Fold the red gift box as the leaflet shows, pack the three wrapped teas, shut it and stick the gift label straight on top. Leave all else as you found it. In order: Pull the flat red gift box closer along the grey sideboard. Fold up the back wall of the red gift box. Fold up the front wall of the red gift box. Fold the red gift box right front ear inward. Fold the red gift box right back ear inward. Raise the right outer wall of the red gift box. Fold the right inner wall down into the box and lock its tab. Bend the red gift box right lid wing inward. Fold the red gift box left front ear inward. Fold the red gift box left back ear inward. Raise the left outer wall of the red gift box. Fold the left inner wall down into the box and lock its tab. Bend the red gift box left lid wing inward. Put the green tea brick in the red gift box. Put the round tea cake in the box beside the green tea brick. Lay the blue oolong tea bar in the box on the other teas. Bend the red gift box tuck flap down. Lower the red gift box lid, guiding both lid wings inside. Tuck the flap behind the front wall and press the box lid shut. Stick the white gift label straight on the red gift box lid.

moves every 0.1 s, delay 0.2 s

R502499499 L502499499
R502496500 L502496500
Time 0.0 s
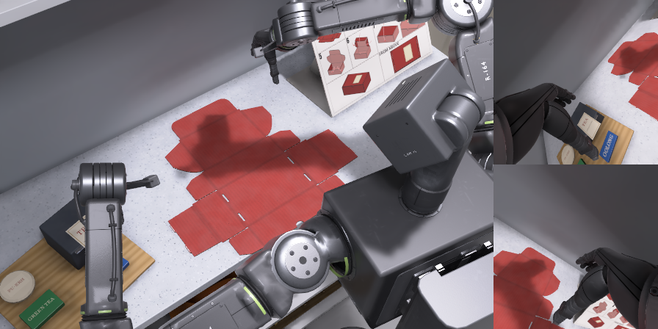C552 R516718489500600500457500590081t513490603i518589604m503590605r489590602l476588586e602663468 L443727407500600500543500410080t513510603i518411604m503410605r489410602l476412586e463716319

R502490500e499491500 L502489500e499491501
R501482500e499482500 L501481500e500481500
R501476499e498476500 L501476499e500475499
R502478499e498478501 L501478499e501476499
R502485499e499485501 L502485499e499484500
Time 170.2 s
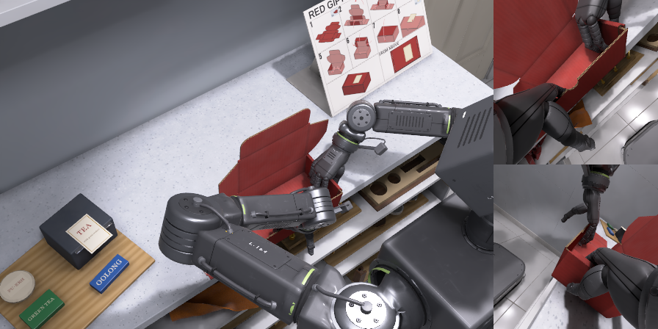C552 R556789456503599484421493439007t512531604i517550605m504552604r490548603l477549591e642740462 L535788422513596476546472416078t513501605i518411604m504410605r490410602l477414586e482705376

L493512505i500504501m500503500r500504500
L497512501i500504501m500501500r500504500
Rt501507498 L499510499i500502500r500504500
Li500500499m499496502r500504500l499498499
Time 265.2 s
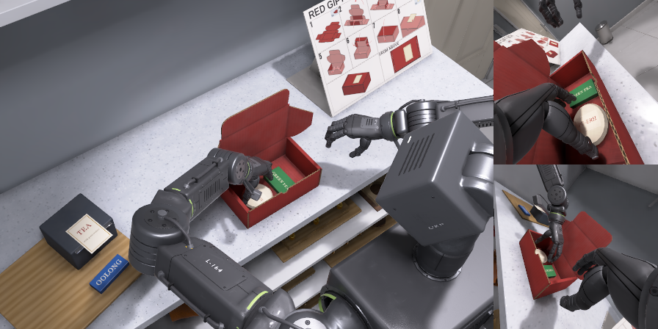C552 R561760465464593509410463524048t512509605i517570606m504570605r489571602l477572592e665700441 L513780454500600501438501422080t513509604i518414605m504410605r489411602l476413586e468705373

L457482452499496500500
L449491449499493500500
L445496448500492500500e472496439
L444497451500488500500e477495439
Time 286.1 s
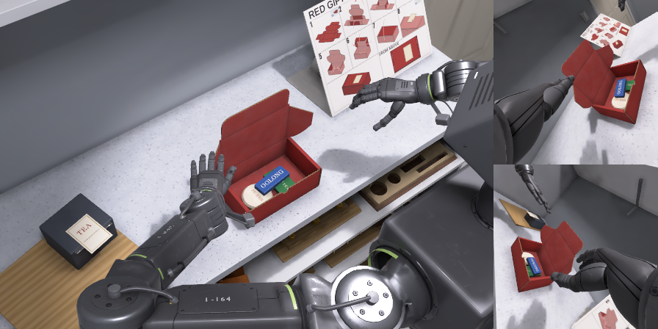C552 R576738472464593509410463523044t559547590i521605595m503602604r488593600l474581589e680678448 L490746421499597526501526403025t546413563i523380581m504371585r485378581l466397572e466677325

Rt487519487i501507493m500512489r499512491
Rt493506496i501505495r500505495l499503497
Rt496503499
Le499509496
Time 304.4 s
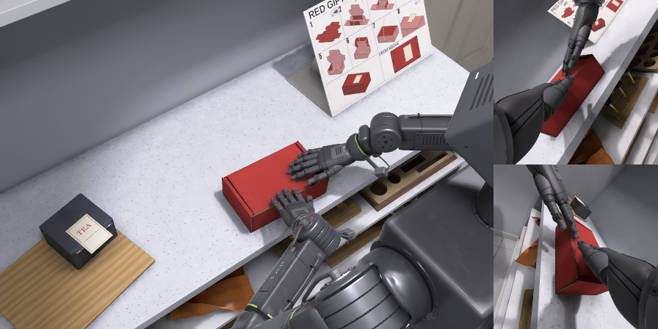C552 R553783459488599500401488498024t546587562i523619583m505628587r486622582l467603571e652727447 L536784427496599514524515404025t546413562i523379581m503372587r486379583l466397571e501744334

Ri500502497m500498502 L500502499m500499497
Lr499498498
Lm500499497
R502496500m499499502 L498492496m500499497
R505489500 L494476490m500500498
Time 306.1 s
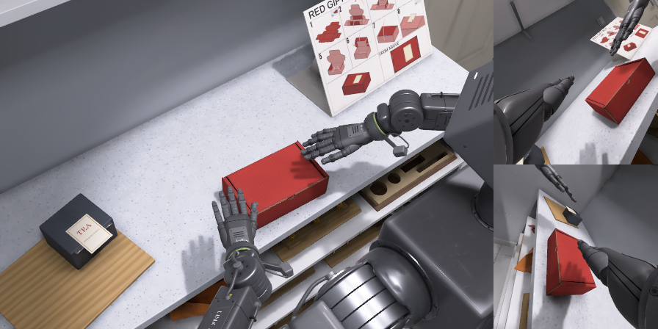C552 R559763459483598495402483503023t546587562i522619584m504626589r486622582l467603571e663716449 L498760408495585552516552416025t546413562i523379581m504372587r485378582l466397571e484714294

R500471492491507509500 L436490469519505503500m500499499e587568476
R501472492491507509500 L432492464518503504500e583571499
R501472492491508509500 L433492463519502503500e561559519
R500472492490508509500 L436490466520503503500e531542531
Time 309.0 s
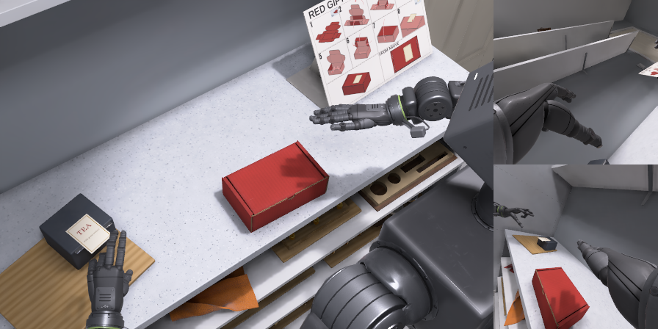C552 R558740452456587477412464530023t546587562i523620582m504626589r486622582l467603571e672710447 L446747387499540591500591460080t519507605i520410604m505410605r492466559l481467553e507742301

Ri500501498 B497517488
Lr500500499l500500499 B495531478
Lt499500500 B494544470
B493554464
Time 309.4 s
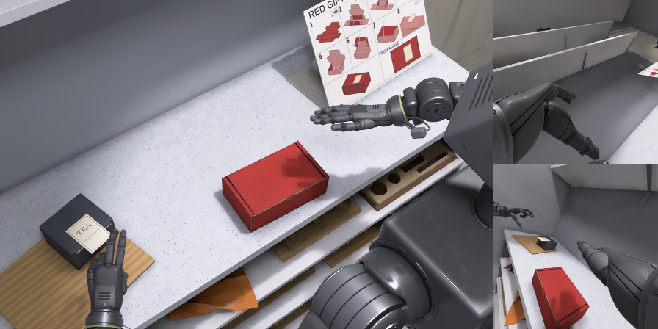C552 R558740451455587477413463532023t546587562i523620583m504626589r486622582l467603571e670710440 L445747388501541591499591459080t513511603i520411604m505410605r492466556l482467550e501742300

B492560459
B491562457
B492562457
B492558460
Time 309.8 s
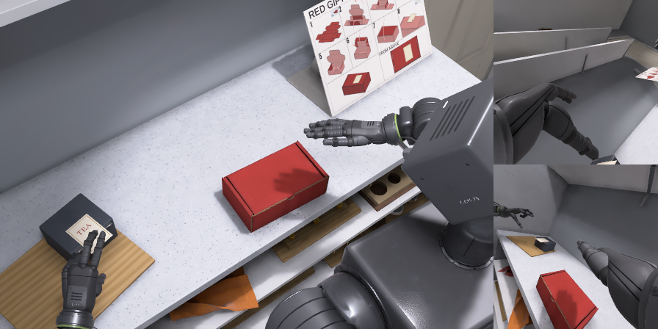C552 R551739438454587483416464541023t546587562i522619584m504626589r486622582l467603571e663710415 L432747388511540591495592460080t512511603i520411604m505410605r492466556l482467550e479742295

B493550465
Rm500499500 B494540472
Rm500503496 B496528480
B498515490
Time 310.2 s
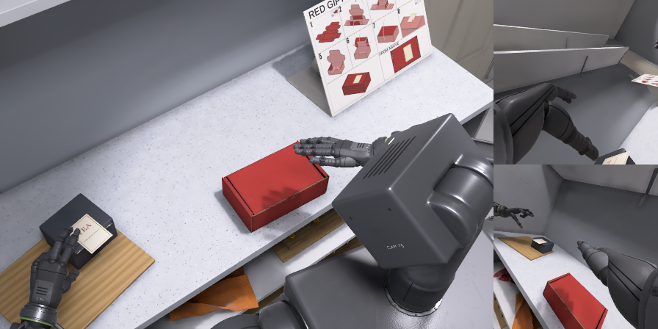C552 R544739426452587488421464550023t546587562i522619584m504626589r486622582l467603571e654710394 L421747389521540589491592461080t512511603i520411604m505410605r492466556l482467550e459742292

hold
Rm500503496
L502499500
Rm500499500
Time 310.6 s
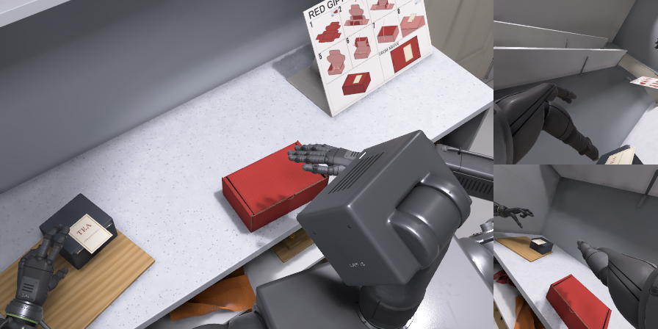C552 R543740424452587489423464552023t546587562i522619584m504626589r486622582l467603571e652710390 L418747391523540588490591461080t512511603i520411604m505410605r492466556l482467550e455742292

Rm500503497
hold
Rm500504495
Rm500500499
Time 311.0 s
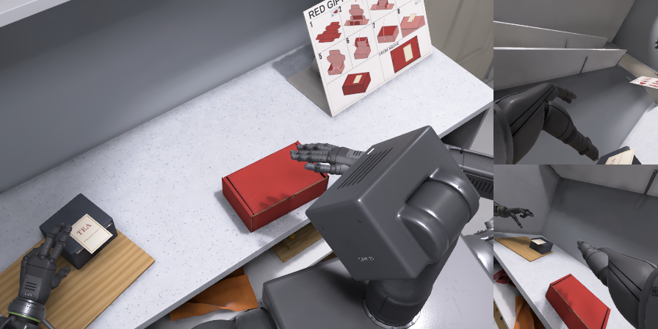C552 R543740424452587489423464552023t546587562i522619583m504626590r486622582l467603571e652710390 L418747391523540588490591461080t512511603i520411604m505410605r492466556l482467550e455742292

hold
Rm500499500
Rm500504495
hold
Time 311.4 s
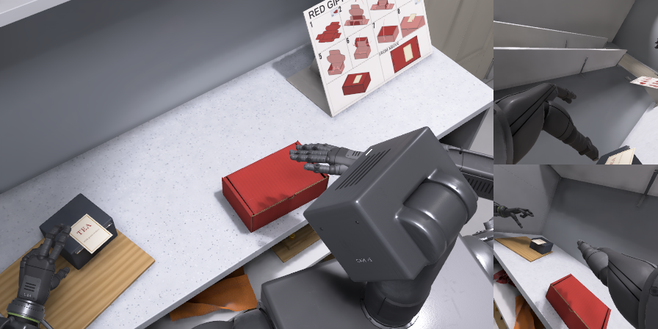C552 R543740424452587489423464552022t546587562i522619583m504625591r486622582l467603571e652710390 L419747391523540588490591461080t512511603i520411604m505410605r492466556l482467550e455742292

Lt500499500i500501500m500502500
Rm500503496 Lt500494501i500506501m500507500
Rm500499500 Lt500489501i500511501m500513500
Rm500502497 Lt500485501i500514500m500513500
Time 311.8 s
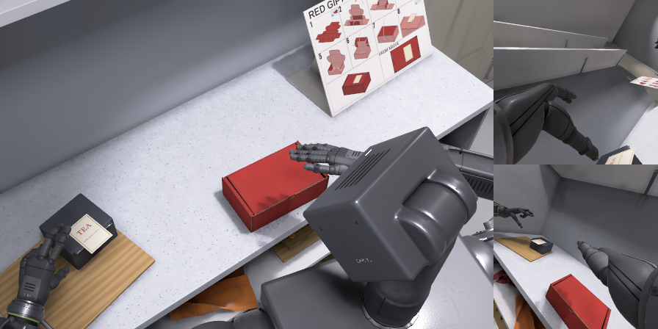C552 R543740424452587489423464552023t546587562i522619583m504626589r486622582l467603571e652710390 L418747391523540588490591461080t512510603i520412605m505411605r492466556l482467550e455742292

Rm500503496 Lt500487500i500512500m500512500
Ri500501498 Lt500488500i500511500m500512500
Lt500487500i500513500m500512500
Lt500486500i500512500m500512500
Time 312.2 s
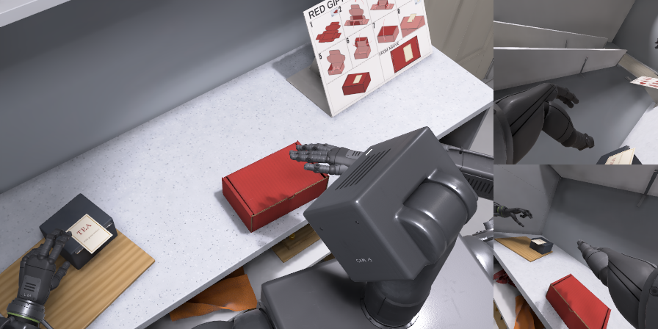C552 R543740424452587489423464552023t546587562i522620583m504626590r486622582l467603571e652710390 L419747391523540588490591461054t513494604i520428605m505427605r492466556l482467550e455742292

Lt500497500i500501500m500501500
Lt501493499i500502500m500502500r500500498l500500499
Lt500499500i500504500m500503500r500500499l501500500
Lt500497500l500500501
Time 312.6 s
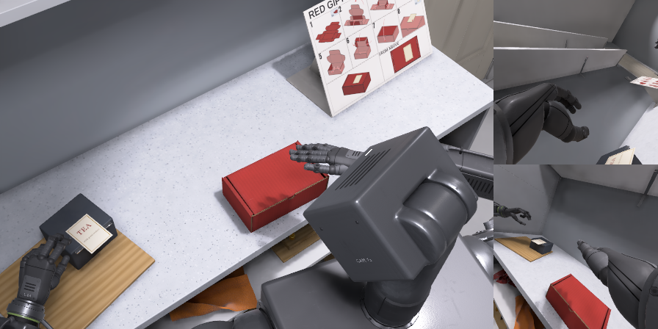C552 R543740424452587489423464552023t546587562i522618584m504626589r486622582l467603571e652710390 L419747391523540588490591461033t513483605i520437605m505437605r492466556l482467550e455742292

Lt500501500i500501500m501500500r500500501l500500501
Rm500499500 Lt500495499i500502499m500502499r500499500l500500499
Rm500503496 Lt500499500i500501500m500502500r500500501l501500500
Lt500497500i500503500r499500500
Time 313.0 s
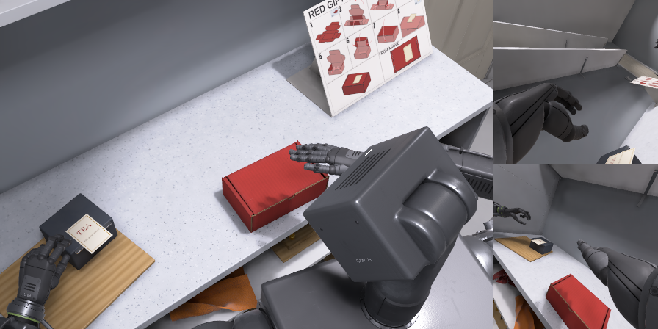C552 R543740424452587489423464552023t546587562i522618584m504626589r486622582l467603571e652710390 L419747391523540588490591461027t513481604i520441605m506440605r492466555l482467550e455742292

Lt500494499i499504500m500503500r500500498l500500499
Rm500503496 L501508501t500501500i500499500m500501500r500500501l499500500
L502520503i500498500r500500501
Rm500499500 L503531505m500499500r500500501l500500501
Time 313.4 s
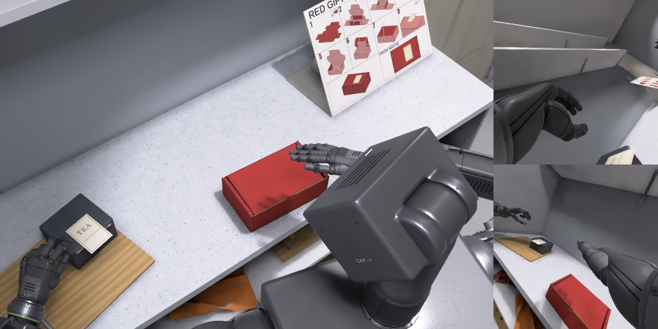C552 R543740424452587489423464552023t546587562i522619584m504626589r486622582l467603571e652710390 L419747391523540588490591461019t513476604i519445605m505443605r492466554l482467549e455742292

Rm500503497 L503536506
L503538506
Rm500504495 L503538506
Rm500500499 L503538506
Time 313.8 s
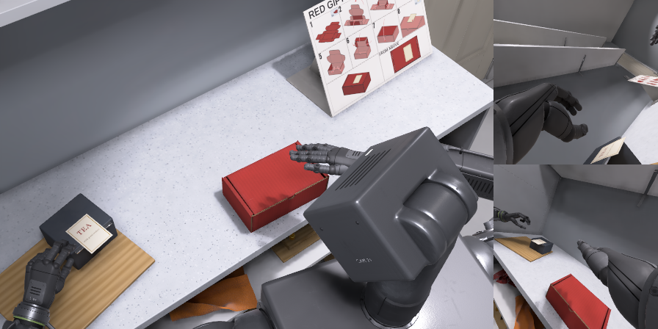C552 R543740424452587489423464552023t546587562i522619584m504626590r486622582l467603571e652710390 L419757392523540589490592461024t513479604i520442605m505442605r492466556l482467550e457744298

L504536508
Rm500499500 L505529512
Rm500504495 L506520517
L507511521
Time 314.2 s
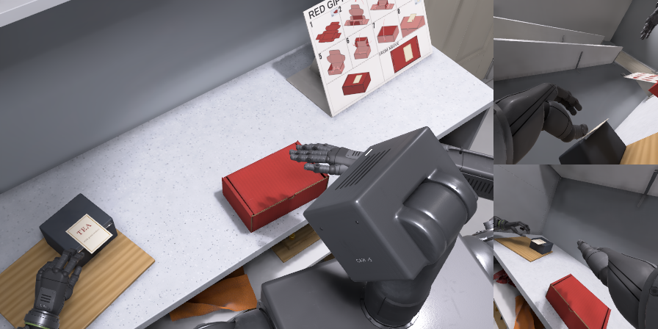C552 R543740424452587489423464552022t546587562i522619584m504625591r486622582l467603571e652710390 L420769395523540589490592461024t513479604i520442605m505442605r492466556l482467550e457745306

L507505522
Rm500503496 L506501521
Rm500499500 L506500520
Rm500502497 L505499515
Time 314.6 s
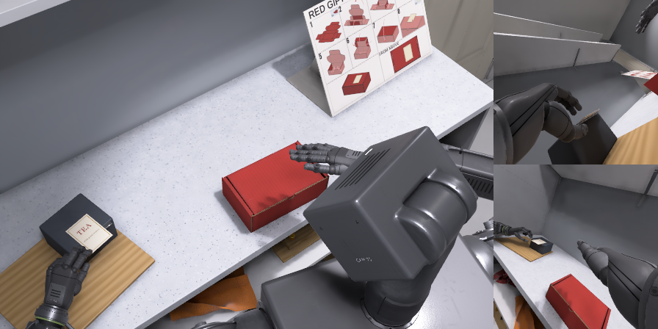C552 R543740424452587489423464552023t546587562i522619584m504626589r486622582l467603571e652710390 L422773402523540589490592461024t513479604i520442605m505442605r492466556l482467550e457746313

Rm500503496
hold
hold
hold
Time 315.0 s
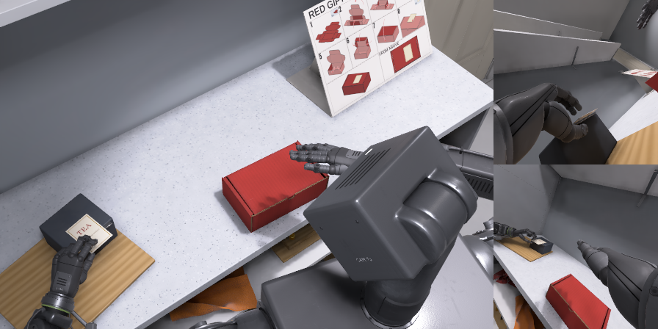C552 R543740424452587489423464552023t546587562i522619583m504626590r486622582l467603571e652710390 L423774407523540589490591461024t513479604i520442605m505442605r492466556l482467550e457746315

hold
hold
Ri500502497
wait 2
Ri500502498m500499500 Lt500497500i500503500m500503500
Rm500503496 Lt500496500i500505500m500504500
Lm500504500
Ri500502498 Lt500497500i500505500m500504500
Rm500503496 Lt500497500i500505500m500504500
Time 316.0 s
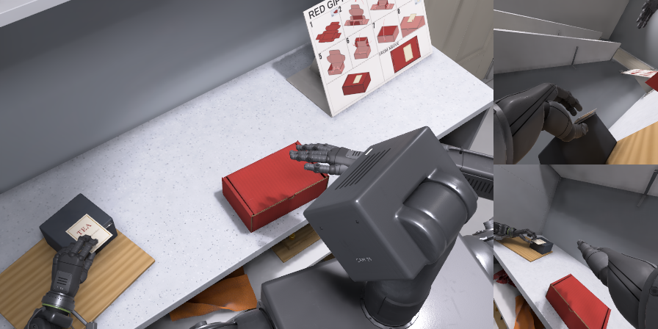C552 R543740424452587489423464552023t546587562i522621582m504625590r486622582l467603571e652710390 L423774407523540588490591461018t513477604i520446605m505445605r492466556l482467550e457746315

Li500505500m500504500
Rm500499500 Lt500497500i500505500m500505500
Rm500503497 Lt500497500i500505500m500505500
Lt500497500i500505500m500505500
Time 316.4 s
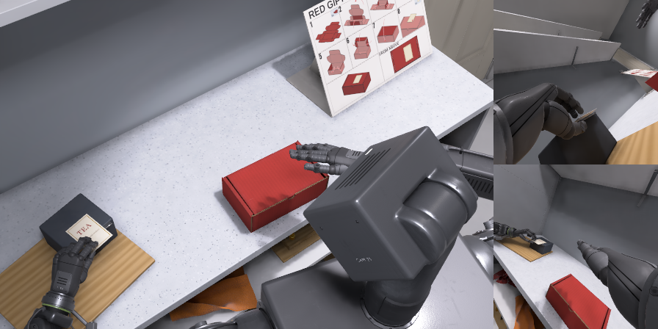C552 R543740424452587489423464552024t546587562i522621581m504626589r486622582l467603571e652710390 L423774407523540588490591461010t513474604i520451605m505450605r492466556l482467550e457746315

Rm500504495 Lt500497500i500505500m500505500
Rm500500499 Lt500496500m500505500
L500499499i500502499m500501500
Rm500499500 Lt499500500i500503499m500501499
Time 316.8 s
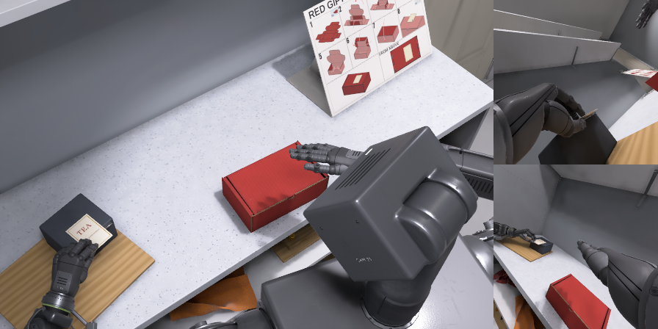C552 R543740424452587489423464552025t546587562i522621581m504627588r486622582l467603571e652710390 L423773407523540589490591461002t513470604i520456606m505455605r492466556l482467550e457746315

Rm500504495 Lt500496498i499504498m500503498r500500499l501500499
Lt501491497i498505498m499506497r500500497l501500498
Lt502487496i499503499m499507497
Rm500503496 Ll501500498
